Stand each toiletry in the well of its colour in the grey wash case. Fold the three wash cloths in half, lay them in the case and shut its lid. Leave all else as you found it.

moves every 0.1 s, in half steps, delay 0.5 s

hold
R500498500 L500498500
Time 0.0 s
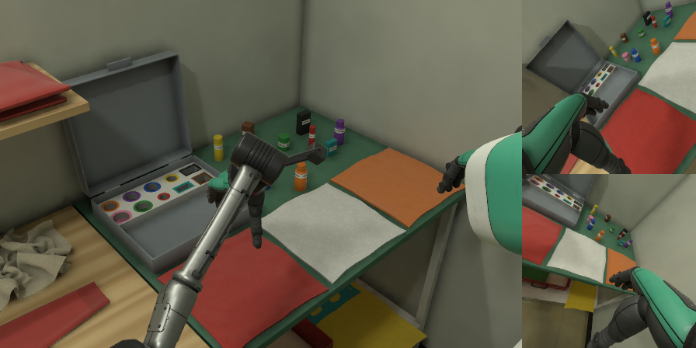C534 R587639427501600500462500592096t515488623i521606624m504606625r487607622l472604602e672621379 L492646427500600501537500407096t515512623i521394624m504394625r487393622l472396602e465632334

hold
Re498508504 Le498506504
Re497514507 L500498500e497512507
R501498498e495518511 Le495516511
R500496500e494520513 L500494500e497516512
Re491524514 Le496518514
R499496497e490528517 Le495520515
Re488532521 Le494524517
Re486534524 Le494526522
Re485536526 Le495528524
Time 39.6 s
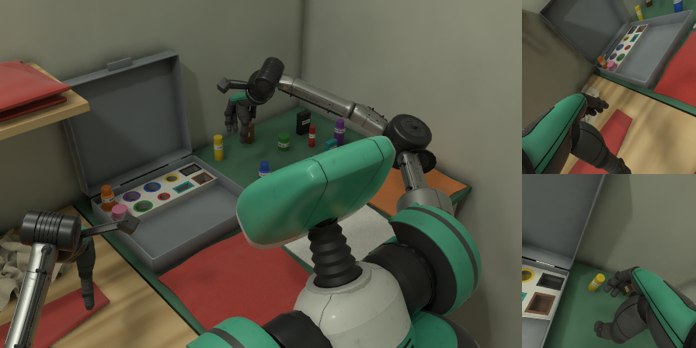C534 R485668542490599496458500591050t515514624i524579625m506579625r490541566l479539560e577647494 L424665411500600500528500404096t515512623i521394624m504394625r487393622l472396602e427660315

R563520558504502491500
R551538546
R534542531
R517532517
R505518504
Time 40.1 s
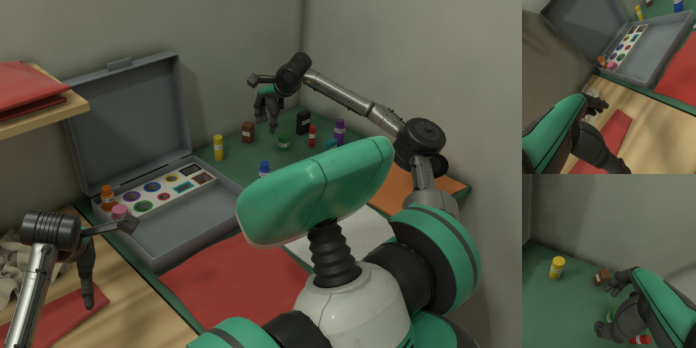C534 R504671560496600499459499591050t515514624i524579625m506579625r490541566l479539560e585649494 L424665411500600500528500404096t515512623i521394624m504394625r487393622l472396602e427660315

hold
R499502497
hold
hold
R500502500
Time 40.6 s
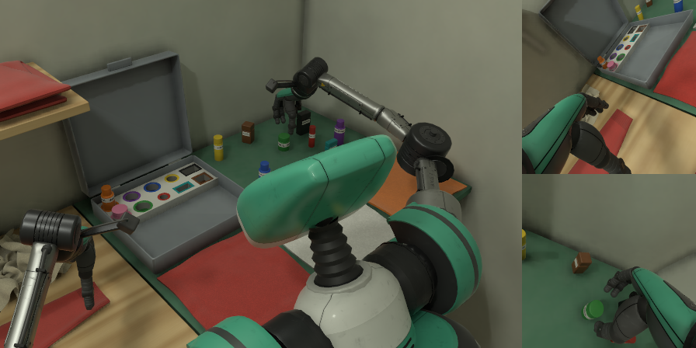C534 R516679570500600500460500591050t515514624i524579625m506579625r490541566l479539560e588652494 L424665411500600500528500404096t515512623i521394624m504394625r487393622l472396602e427659314

R500508500
R497518501
R496526503
R496528503
R496528503
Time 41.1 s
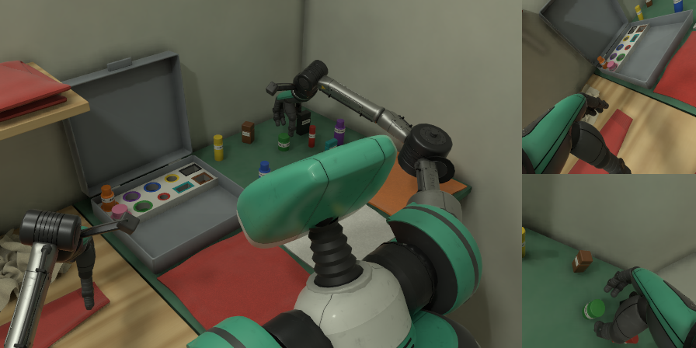C534 R516680570500600501460499591050t515514624i524579625m506579625r490541566l479539560e589652494 L424665411500600500528500404096t515512623i521394624m504394625r487393622l472396602e427659314

R497522501
R499512502
R500504500
hold
hold
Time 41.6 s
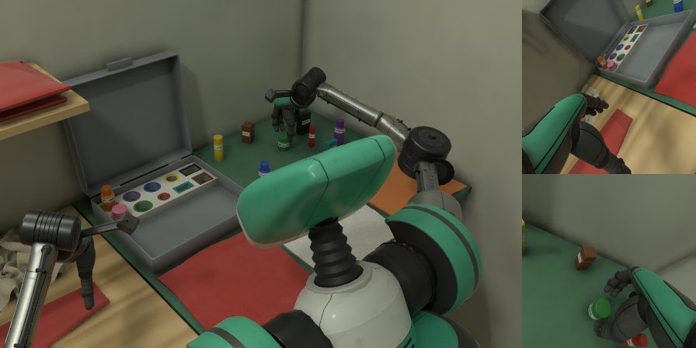C534 R515686571500600501459500591050t515514624i524579625m506579625r490541566l479539560e589654494 L424665411500600500528500404096t515512623i521394624m504394625r487393622l472396602e427659314

hold
Rt500506500i500495500m500496500
hold
Rt500506500i500495500m500496500
Rt500505500i500495500m500496500
Rt500504500i500494500m500496500
Rt500504500i500494500m500496500
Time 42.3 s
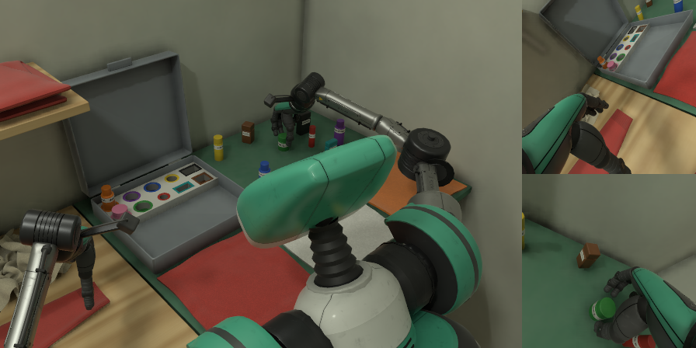C534 R515689571500600501459499591050t515514624i524579625m506579625r490541566l479539560e589655494 L424665411500600500528500404096t515512623i521394624m504394625r487393622l472396602e427659314

Rt500505500i500494500m500496500
Rt500505500i500494500m500496501
Rt500499500i500499500m500496501
Rm500495500
Rm500494499
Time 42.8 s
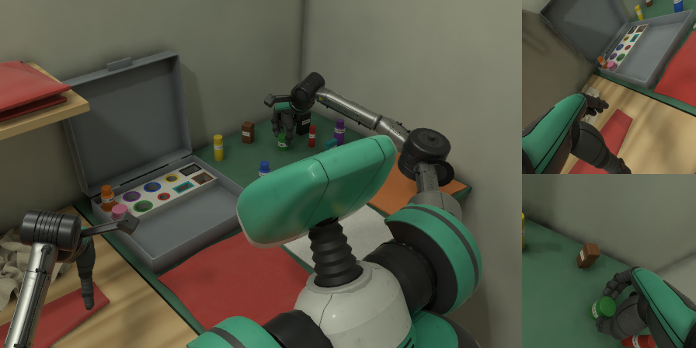C534 R515689571500600501459499591034t515522625i524571626m506572625r490541566l479539560e589655494 L424665411500600500528500404096t515512623i521394624m504394625r487393622l472396602e427659314

Rt500507499i499496499m500498499
Rt500513498i499494499m500498499r500500498l500501498
Rr500500497l501500497
Rt501512497m500496498l501500497
Rt502512497i499493498m500495498r500500497l501501497
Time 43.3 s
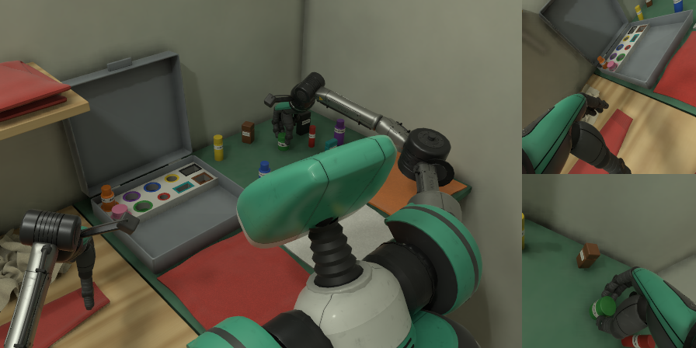C534 R515689571500600501459499591029t515522625i524567626m506567626r490541566l479539560e589655494 L424665411500600500528500404096t515512623i521394624m504394625r487393622l472396602e427659314

Rr500500497l501500497
Rr500500497l500500498
Rr500500497l500500498
R500494500
R500484500r500501497l500501498
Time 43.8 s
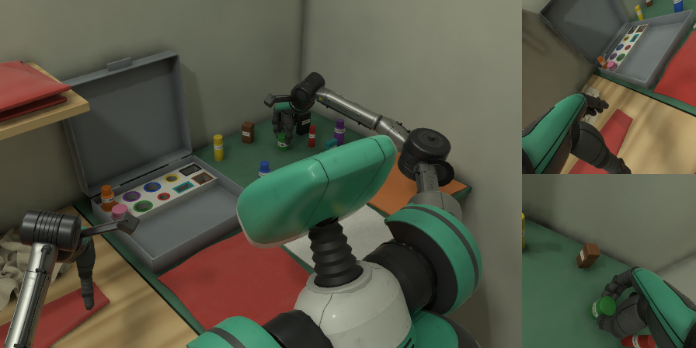C534 R515689571500600501459499591026t514525625i524566626m506566626r490541564l479539557e589655494 L424665411500600500528500404096t515512623i521394624m504394625r487393622l472396602e427659314

R501466498
R501444498
R488434488r499501498l500501499
R468438469498498499500
R450456452498494499500
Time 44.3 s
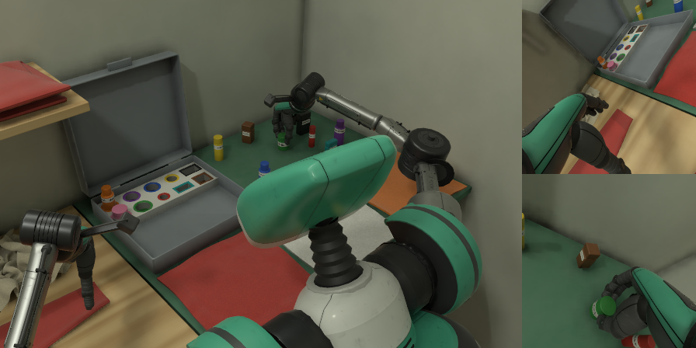C534 R515688571500600501459499591026t515525624i524566626m506566625r490540560l479540554e589655494 L424665411500600500528500404096t515512623i521394624m504394625r487393622l472396602e427659314

R435476441500492500500
R431494435501492498500
R429500434500494500500e475488502
R431500435498494499500t501513497r500501499l500501499
R429498434498492499500t501514497i499492498m500494498
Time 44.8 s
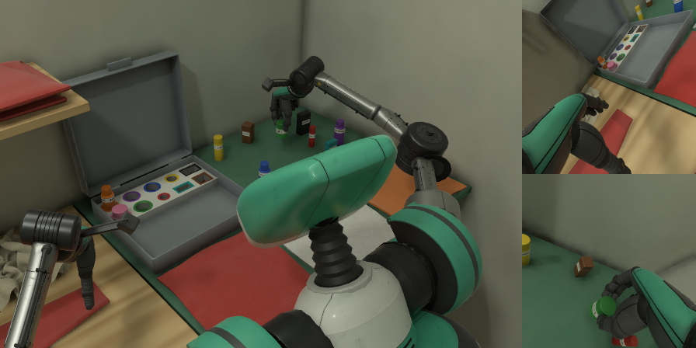C534 R512676568500600500459500591026t515525624i524566626m506566625r490542557l478541552e586651494 L424665411500600500528500404096t515512623i521394624m504394625r487393622l472396602e427659314

R430498432500492500500t501513497m500495498
R430498432499492502500t501511497i499493498
R429498434499494502500
R429500434498492499500m500496499
R429500434500492500500
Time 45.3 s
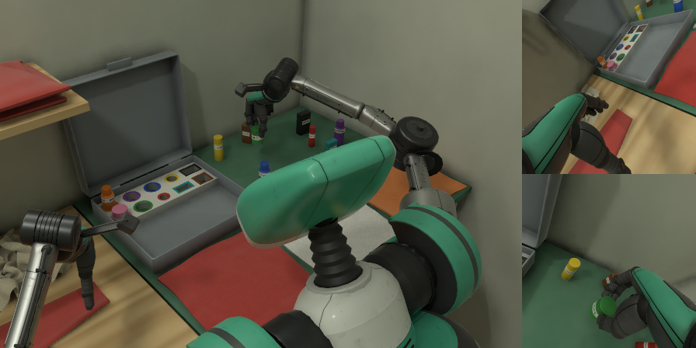C534 R495673552501600500454500589026t515525624i524566626m506566625r490542556l478542551e580648494 L424665411500600500528500404096t515512623i521394624m504394625r487393622l472396602e427660315

R429500434500492500500
R429500434499492502500
R429502436499492502500
R429502436501492503500
R428502437501492503500
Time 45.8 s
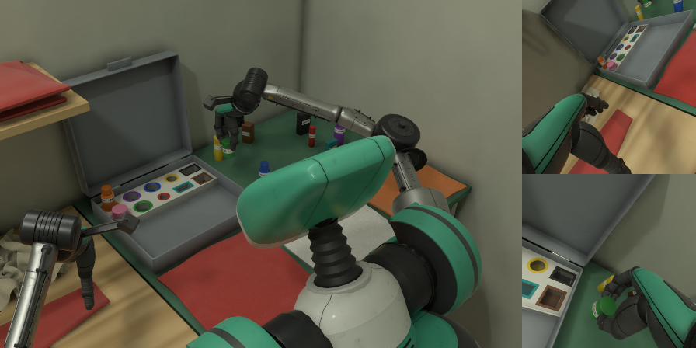C534 R476673535501600500448500585026t515524624i524565625m506566625r490543556l478542550e569647494 L424665411500600500528500404096t515512623i521394624m504394625r487393622l472396602e427660315

R428502437501492503500
R426504437501492503500
R426504437501492503500
R428504437501492503500
R434508443501492503500t502512498
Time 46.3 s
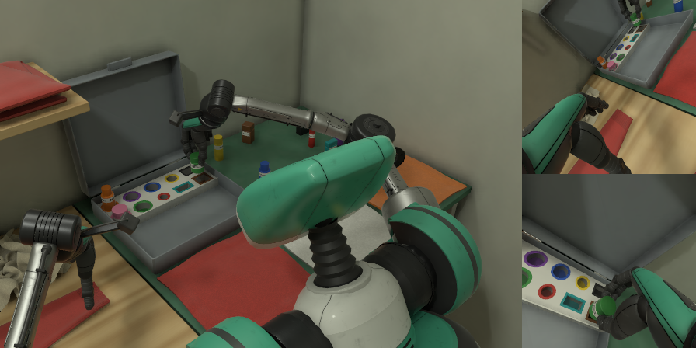C534 R457674518500600500442500581026t514525624i524566625m506566625r490543556l478542550e555645491 L424665411500600500528500404096t515512623i521394624m504394625r487393622l472396602e427660315

R442514450501494503500
R459520465501496503500
R480524482
R496518494
R500508500
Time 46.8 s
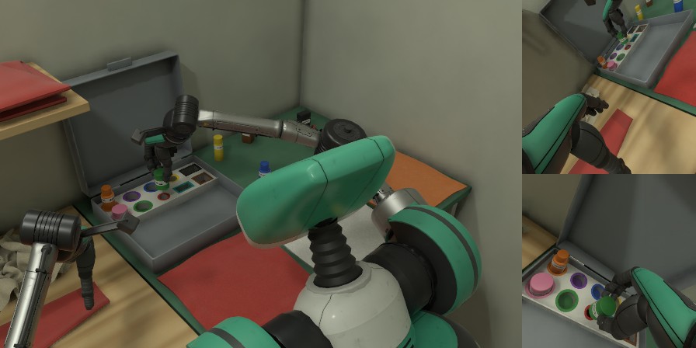C534 R438675502498600501436498577026t514525624i524566625m506566625r490543556l478542550e539645484 L424665411500600500528500404096t515512623i521394624m504394625r487393622l472396602e427660315

R500500500500500500500
hold
hold
R503500499502500501500
R503504499504500502500
